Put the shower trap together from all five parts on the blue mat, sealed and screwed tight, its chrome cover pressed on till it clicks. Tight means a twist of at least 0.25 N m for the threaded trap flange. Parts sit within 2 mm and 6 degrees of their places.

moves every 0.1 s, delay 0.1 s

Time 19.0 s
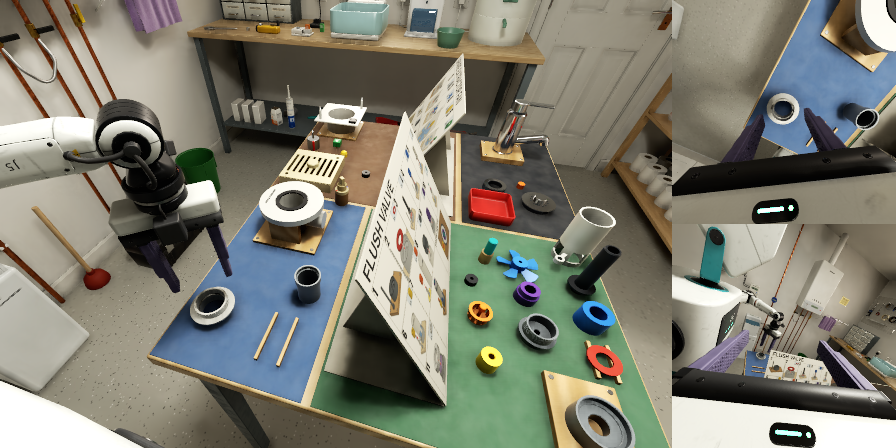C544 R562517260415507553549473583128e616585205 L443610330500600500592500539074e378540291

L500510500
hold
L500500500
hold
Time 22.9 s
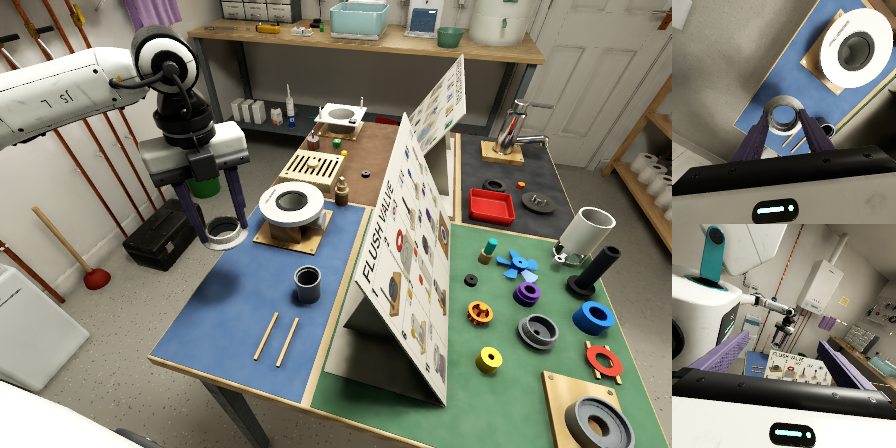C544 R562518261415507553550473583128e616585205 L454593349500600499583501556056e394537307

L525501544501485500500e536497526
L525501545502485500500
L524501545502485500500
L524502544502485500500
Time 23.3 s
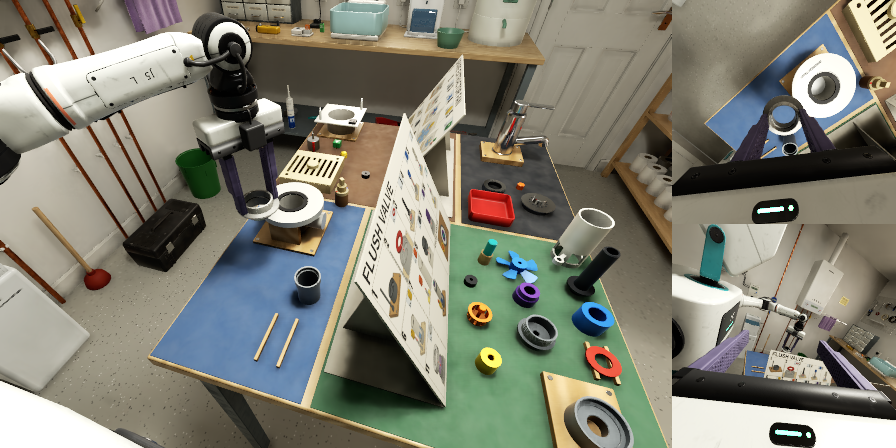C544 R562518261415507553549473583128e615586205 L464594366500600499570501571056e406537316

L523504543502486500500
L520509537502487501500
L515514529501489501500
L508516517501492500500
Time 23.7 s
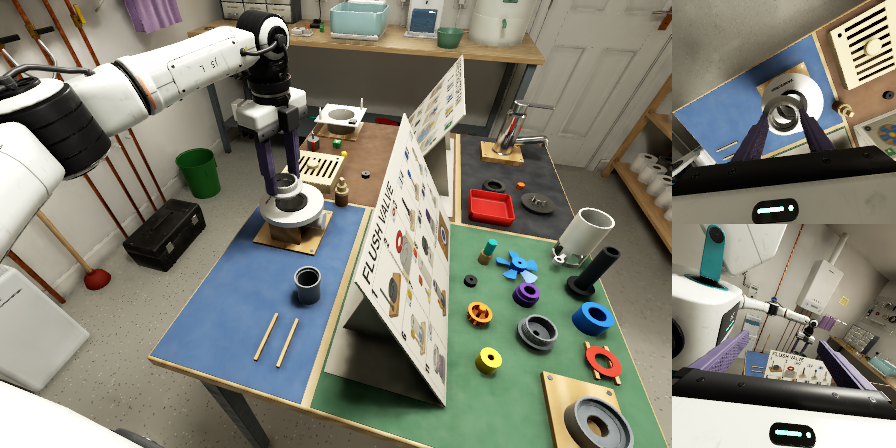C544 R562518261415507553550473583128e615586205 L473596383500600499554501584056e427536323

L502516507502495500500
L499510502
hold
hold
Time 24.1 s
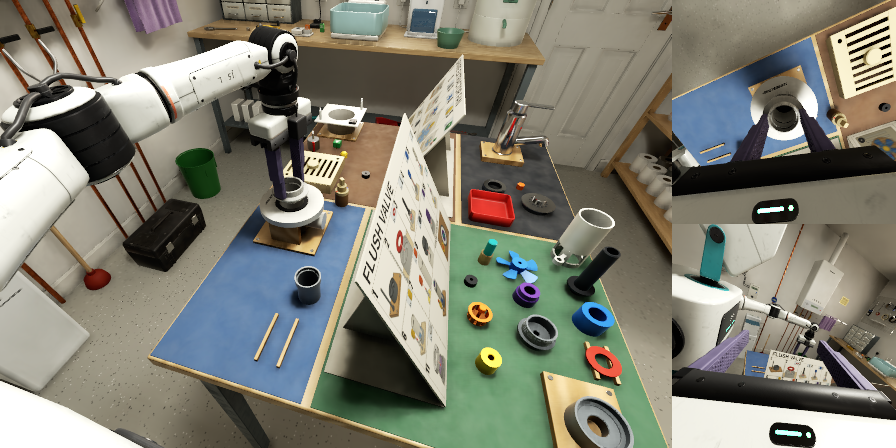C544 R562518260415507553549473583128e616586205 L475601386500600500549500587056e432539324

hold
L500506500
L500511500
L500513500500499500500
L500511500
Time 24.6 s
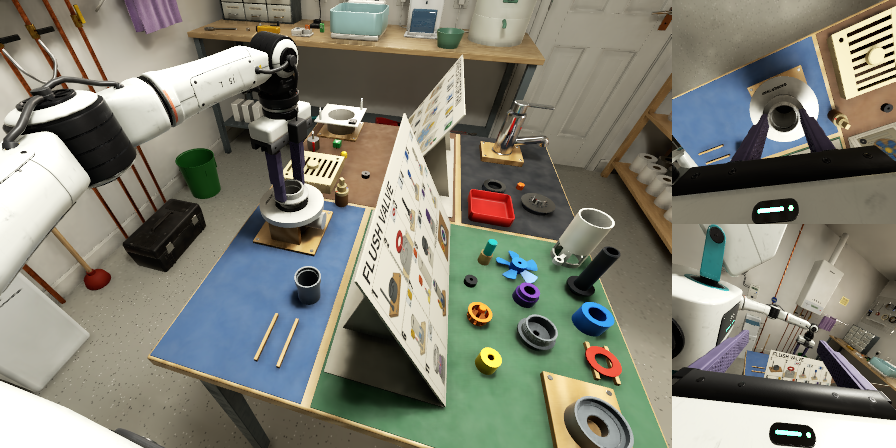C544 R562518260415507553549473583128e615586205 L475604386500600500549500587056e432540324

L500507500
hold
hold
L500502500500522500500
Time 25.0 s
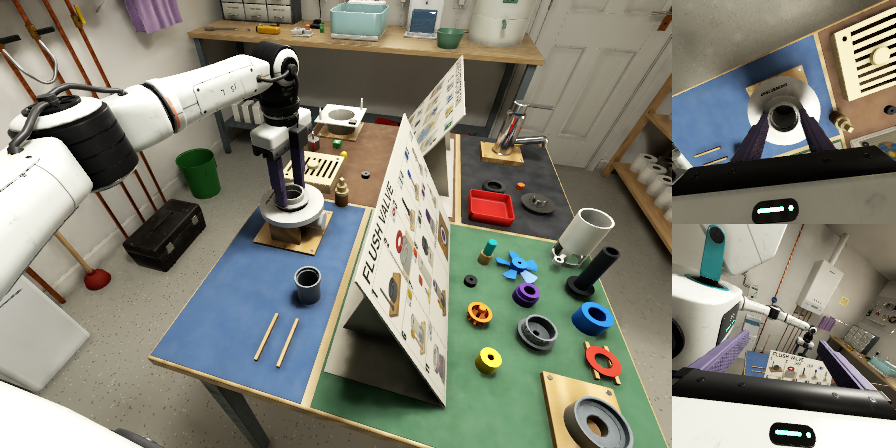C544 R562518261415507553549473583128e615586205 L475606386500600500548500588056e432541324

L500502500500544500500
L500502500500551500500
L500502500500552500500
L500502500500552500500
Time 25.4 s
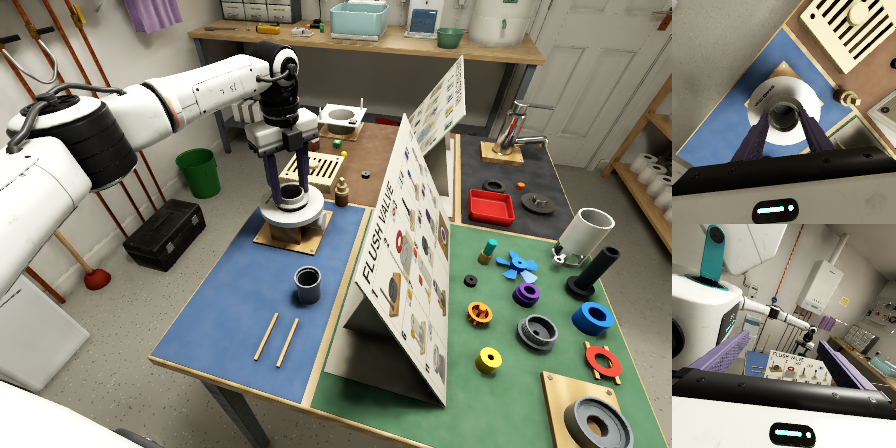C544 R562518261415507553549473583128e615586205 L475606386500600500585500553056e432541324

L500502500500552500500
L500502500500552500500
L500502500500552500500
L500502500500552500500
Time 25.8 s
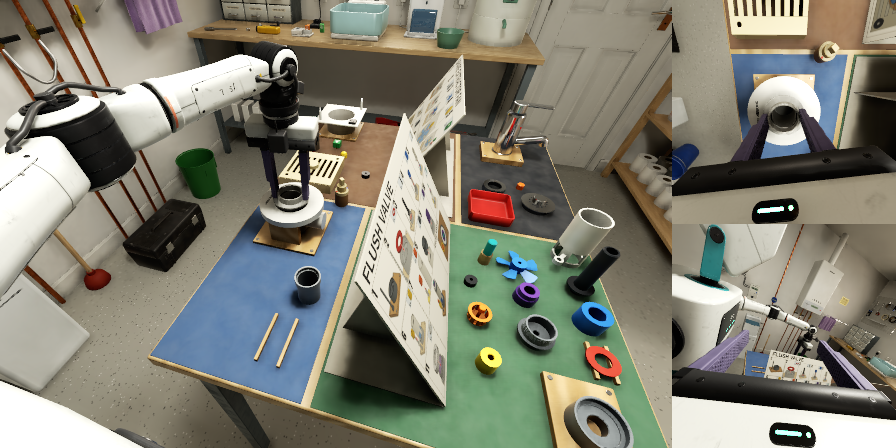C544 R562518261415507553549473583128e615586205 L475607386500600500598500478056e432541324

L500502500500552500500
L500502500500552500500
L500502500500552500500
L500502500500552500500
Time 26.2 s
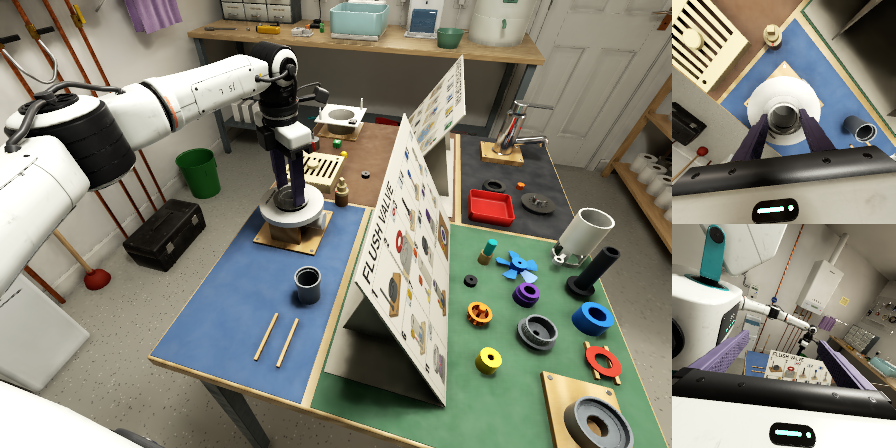C544 R562518261415507553549473583128e615586205 L475607386500600500555500416056e432540324

L500502500500552500500
L500502500500552500500
L500501500500552500500
L500501500500552500500
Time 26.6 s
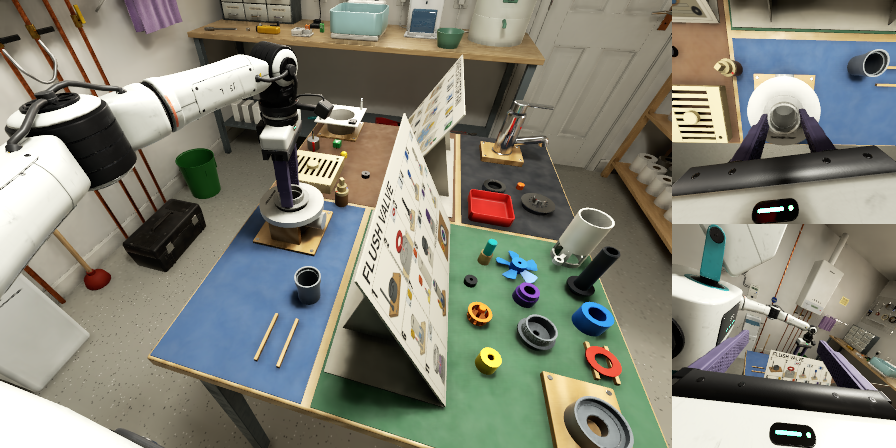C544 R562518261415507553549473583128e615586205 L475607386500600500480500402056e432540324

L500501500500552500500
L500501500500552500500
L500501500500552500500
L500501500500551500500
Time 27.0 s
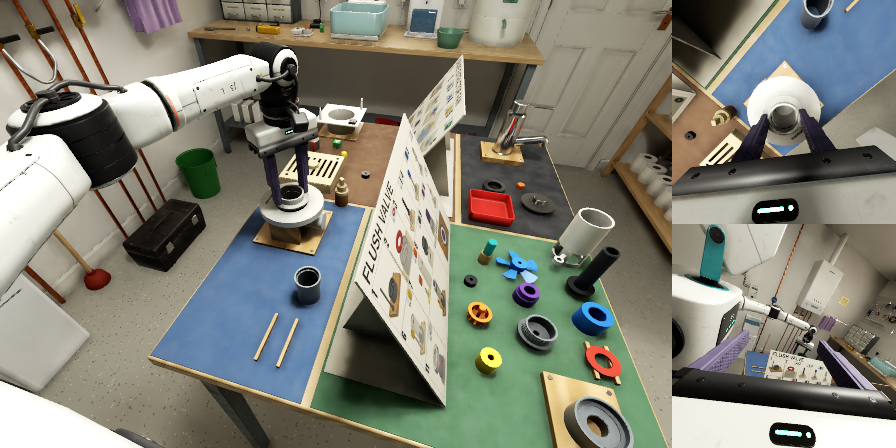C544 R562518261415507553549473583128e615586205 L475607386500600500412500453056e432540324

L500501500500551500500
L500501500500551500500
L500501500500548500500
L500501500500530500500
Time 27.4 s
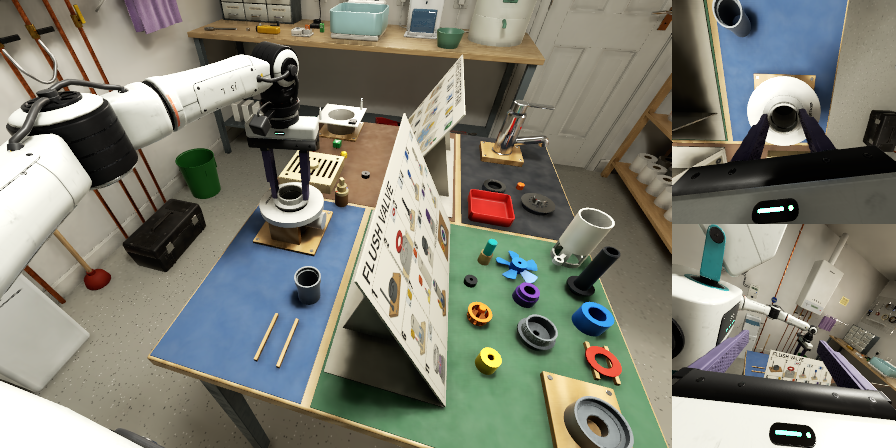C544 R562518261415507553549473583128e615586205 L475607386500600500402500519056e433540324

L500501500500511500500
hold
hold
L500501500500500500510
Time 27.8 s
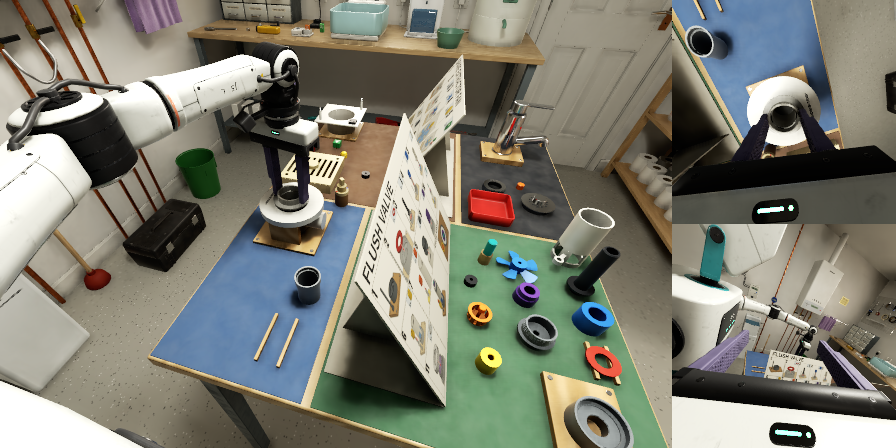C544 R562518261415507553549473583128e615586205 L475607386500600500411500545056e433540324

hold
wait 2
L500500500
hold
L500499500500496500500
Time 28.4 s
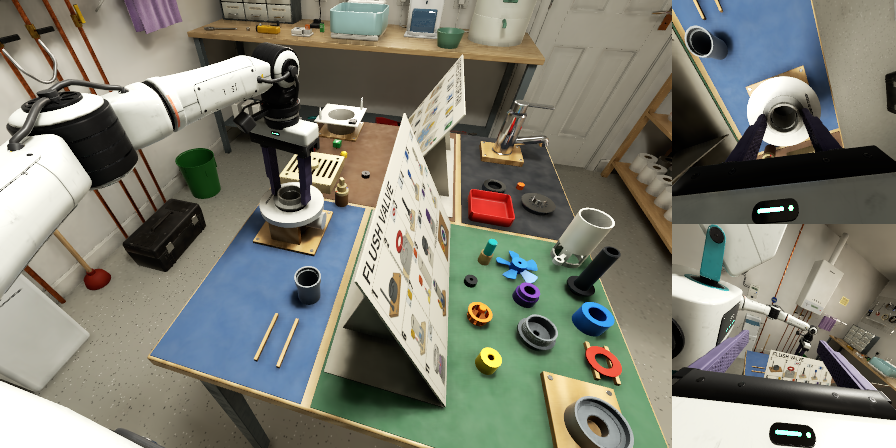C544 R562518261415507553549473583128e615586205 L475607386500600500411500545066e432540324

L500499500500478500500
L500499501500459500500
L500500501500450500500
L500501500500448500500
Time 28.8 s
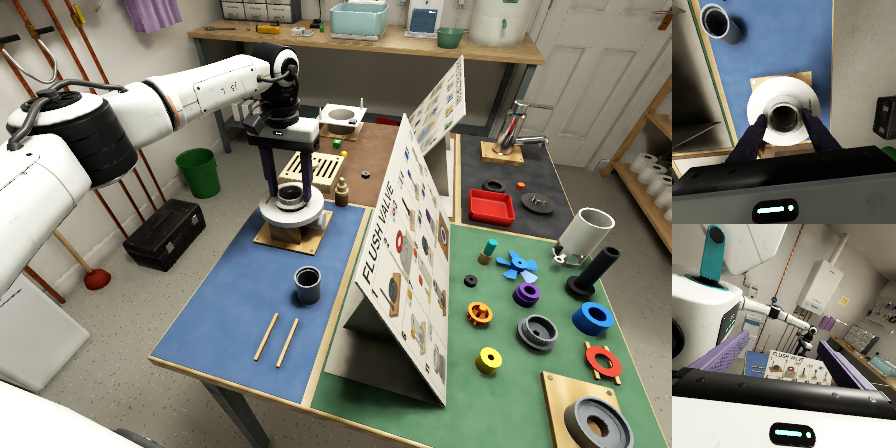C544 R562518261415507553549473583128e615586205 L475607386500600500400500505066e433540324

L500500500500448500500
L500500500500448500500
L500500500500449500500
L500500500500449500500
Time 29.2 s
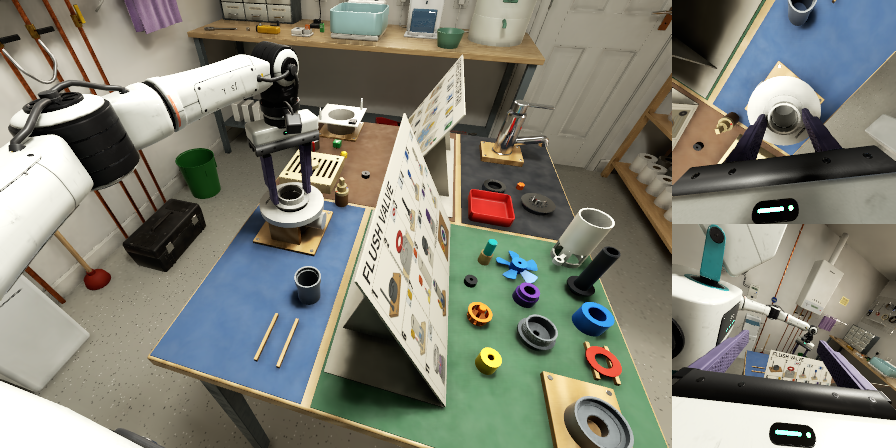C544 R562518261415507553549473583128e615586205 L475607386500600499420500440066e433540324

L500500500500448500500
L500500500500448500500
L500500500500449500500
L500500500500449500500
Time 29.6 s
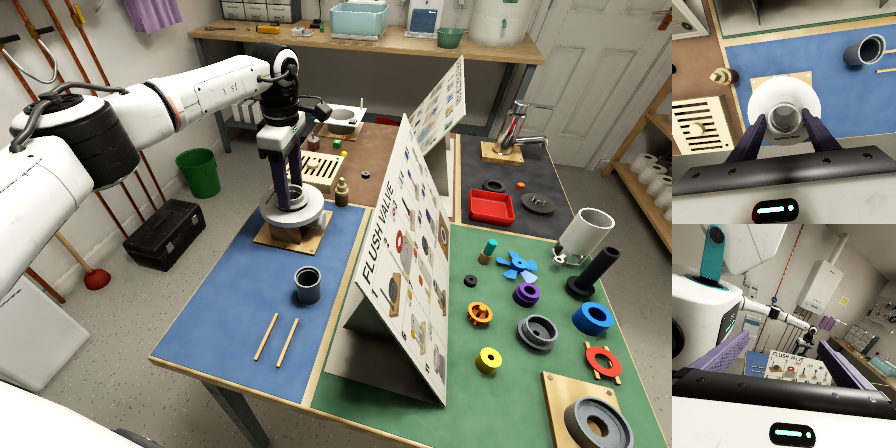C544 R562518261415507553549473583128e615586205 L475607386500600499495500400066e433541324

L500500500500448500500
L500500500500448500500
L500500500500448500500
L500500500500449500500
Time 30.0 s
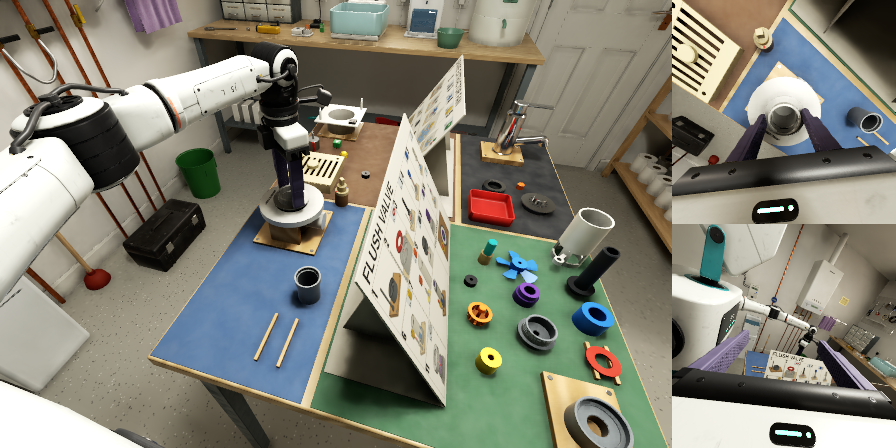C544 R562518261415507553549473583128e615586205 L475607386500600500567499426066e433541324

L500500500500449500500
L500500500500448501500e499496499
L500500500500448501500
L500499500500449500500
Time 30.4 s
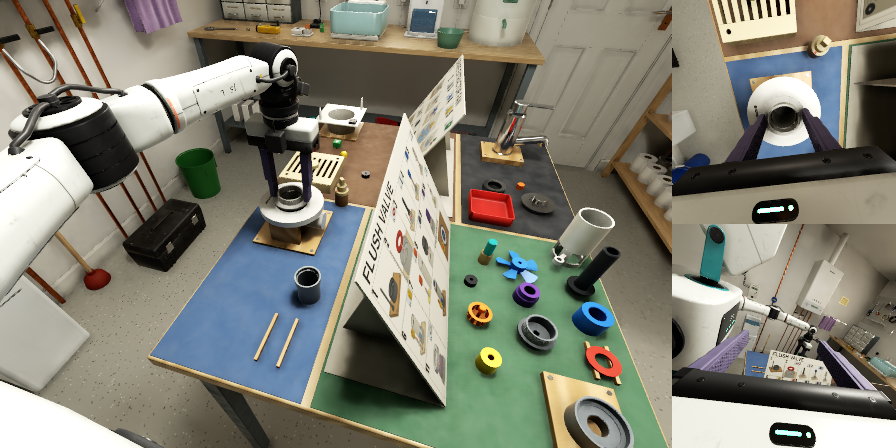C544 R562518260415507553549473583128e616585205 L475606386500600500600500495066e433540324

L500500500500449500500
L500501500500448500500
L501500500500448500500
L500500500500448500500
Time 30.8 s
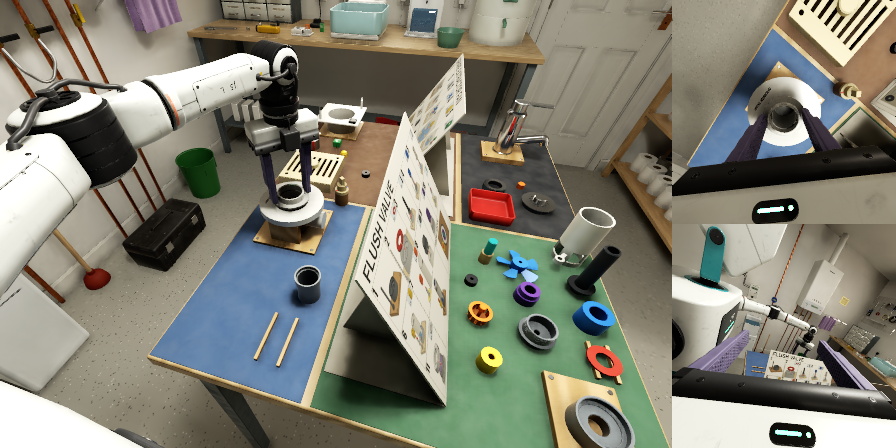C544 R562517260415507553549473583128e616585205 L475606386500600500574500567066e432540324

L500500500500449500500
L499500500500449500500
L500500500500448500500
L500500499500448500500
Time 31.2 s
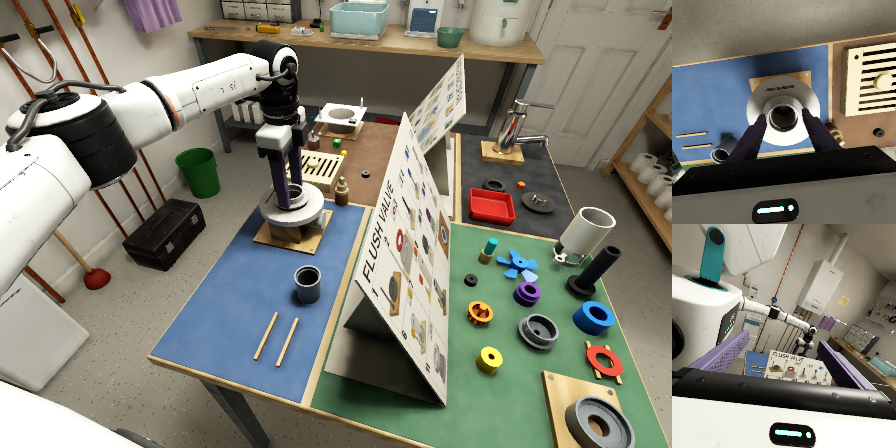C544 R562517260415507553549473583128e616585205 L475606386500600500516500599066e432540324

L500500499500449500500
L500500500500452500500
L500500500499470500500
L500500500499490500500
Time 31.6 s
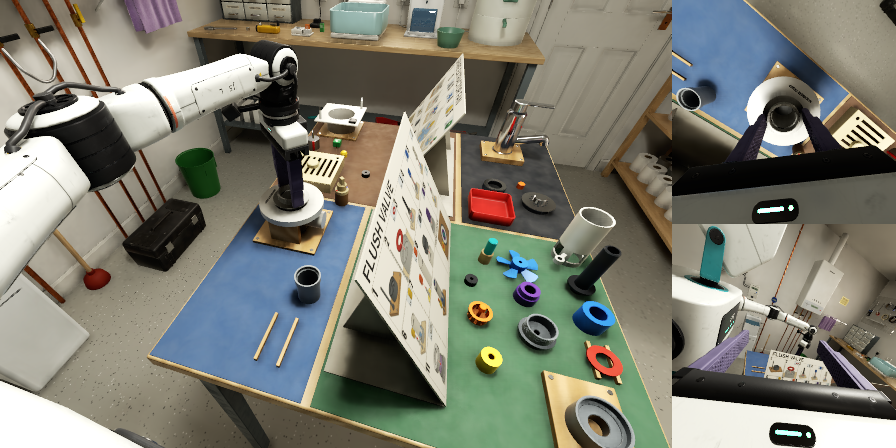C544 R562517261415507553549473583128e616585205 L475606386500600501443500582066e432541324

hold
L500500500500500500500
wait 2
L500500500500500500460
L500500500500500500460
L500500500500500500460
hold
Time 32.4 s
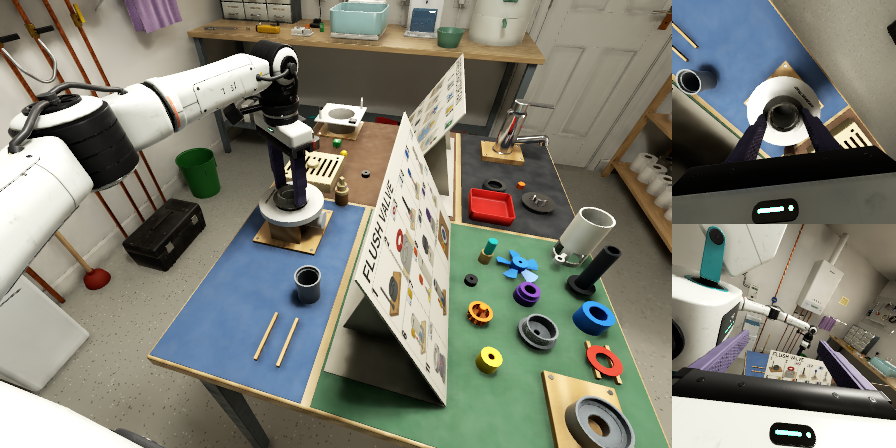C544 R562517261415507553549473583128e616585205 L475606386500600500435500576066e433541324

L500500500500500500460
L500500500500500500490
L500500500500504500490
L500500500500522500490
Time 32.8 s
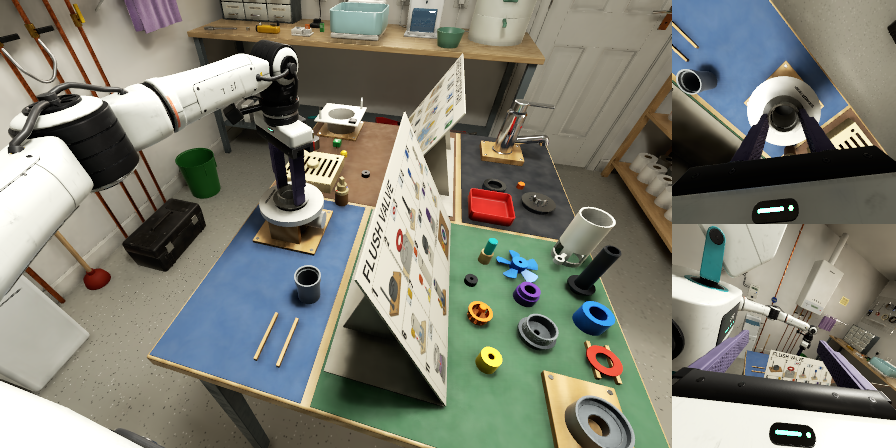C544 R562517261415507553549473583128e616585205 L475606386500600500435500576056e433541324

L500500500501541500500
L500500500501550500500
L500500500500551500500
L500500500500551500500
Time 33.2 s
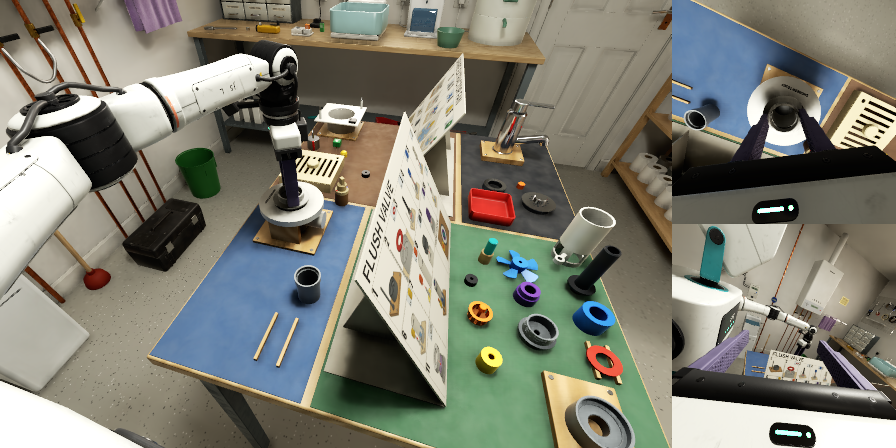C544 R562517260415507553549473583128e616585205 L475606386500600500491500600056e432540324

L500500501501552500500
L500500501501552500500
L500500501500552500500
L500500501501552500500
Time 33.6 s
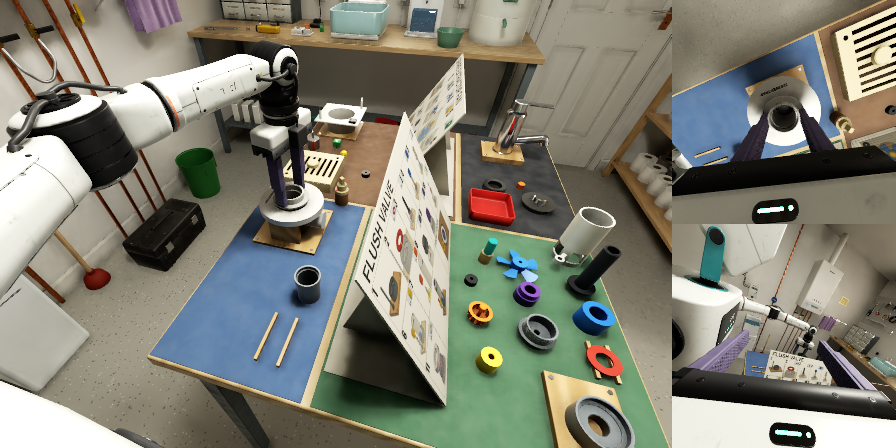C544 R562517261415507553549473583128e616585205 L475606386500600500556500583056e432540324

L500500501501551500500
L500500501500551500500
L500500501500552500500
L500500501500552500500
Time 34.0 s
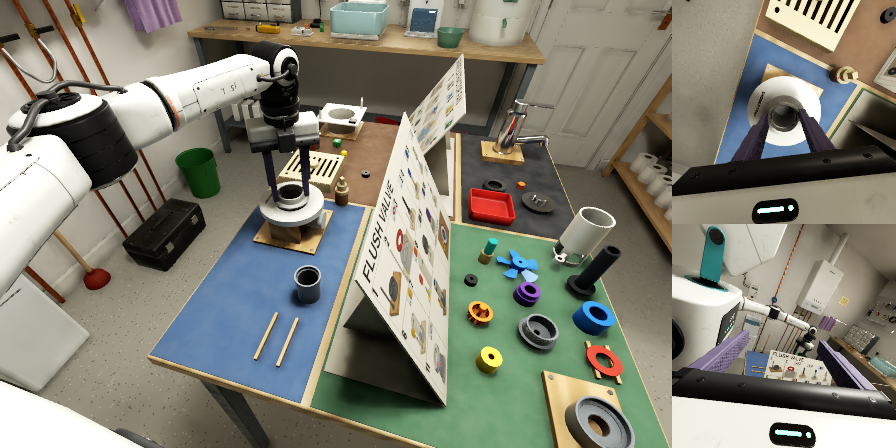C544 R562517261415507553549473583128e616585205 L475606386500600500598500519056e433540324

L500500501500551499500
L500500501500551499500
L500500501500549499500
L500500501500538499500
